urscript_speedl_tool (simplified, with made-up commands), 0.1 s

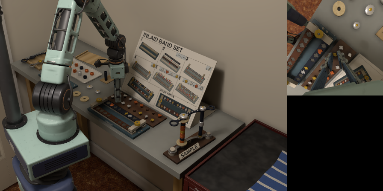R -118 1057 1551, 0 100 0, -18 0 98, 19. Base. Camera 1093, 0 56 83, 100 0 0

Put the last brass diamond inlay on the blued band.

speedl(in_tool([0.000, 0.000, 0.000, 0.00, 0.00, 0.00]), a=5)
rq_move(238)
set_base([0.000, 0.000, 0.00])
